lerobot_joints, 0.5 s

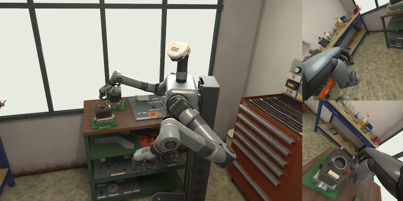R joints 18 51 -3 104 56 -73 -2, 609 -362 182, 5 -1 -100, 93 36 4, 0, tips 17 40 107, 24 50 109, 6 45 64, -14 43 56. L joints -48 37 77 138 98 -92 -20, 220 510 284, 0 0 -100, -98 19 0, 10, tips 18 -28 107, 26 -65 109, 6 -44 75, -13 -40 67. Torso joints 726. Camera 156 1247 957, 5 -90 -43, -100 -6 2
{"right_j1.pos": 17.6, "right_j2.pos": 51.1, "right_j3.pos": -3.4, "right_j4.pos": 104.3, "right_j5.pos": 56.0, "right_j6.pos": -73.3, "right_j7.pos": -2.1, "right_grip.pos": 0, "right_thumb_x.pos": 16.8, "right_thumb_y.pos": 39.9, "right_thumb_z.pos": 106.9, "right_index_x.pos": 24.2, "right_index_y.pos": 50.2, "right_index_z.pos": 108.8, "right_middle_x.pos": 5.6, "right_middle_y.pos": 44.9, "right_middle_z.pos": 63.6, "right_ring_x.pos": -13.6, "right_ring_y.pos": 42.7, "right_ring_z.pos": 56.1, "left_j1.pos": -47.6, "left_j2.pos": 37.0, "left_j3.pos": 77.5, "left_j4.pos": 138.5, "left_j5.pos": 98.4, "left_j6.pos": -92.3, "left_j7.pos": -19.5, "left_grip.pos": 11, "left_thumb_x.pos": 17.6, "left_thumb_y.pos": -27.8, "left_thumb_z.pos": 107.4, "left_index_x.pos": 25.6, "left_index_y.pos": -65.0, "left_index_z.pos": 109.0, "left_middle_x.pos": 5.6, "left_middle_y.pos": -43.8, "left_middle_z.pos": 74.6, "left_ring_x.pos": -13.1, "left_ring_y.pos": -40.3, "left_ring_z.pos": 66.7, "t1.pos": 726.2}

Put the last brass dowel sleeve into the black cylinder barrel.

{"right_j1.pos": 17.1, "right_j2.pos": 51.0, "right_j3.pos": -3.5, "right_j4.pos": 104.6, "right_j5.pos": 55.7, "right_j6.pos": -72.9, "right_j7.pos": -2.1, "right_grip.pos": 0, "right_thumb_x.pos": 17.7, "right_thumb_y.pos": 39.0, "right_thumb_z.pos": 106.0, "right_index_x.pos": 24.2, "right_index_y.pos": 52.3, "right_index_z.pos": 106.9, "right_middle_x.pos": 5.6, "right_middle_y.pos": 43.9, "right_middle_z.pos": 68.6, "right_ring_x.pos": -13.6, "right_ring_y.pos": 41.7, "right_ring_z.pos": 61.1, "left_j1.pos": -47.6, "left_j2.pos": 37.1, "left_j3.pos": 77.5, "left_j4.pos": 138.5, "left_j5.pos": 98.4, "left_j6.pos": -92.3, "left_j7.pos": -19.4, "left_grip.pos": 11, "left_thumb_x.pos": 17.6, "left_thumb_y.pos": -27.6, "left_thumb_z.pos": 107.5, "left_index_x.pos": 25.4, "left_index_y.pos": -65.1, "left_index_z.pos": 108.7, "left_middle_x.pos": 5.6, "left_middle_y.pos": -43.9, "left_middle_z.pos": 74.2, "left_ring_x.pos": -13.1, "left_ring_y.pos": -40.2, "left_ring_z.pos": 66.8, "t1.pos": 726.3}
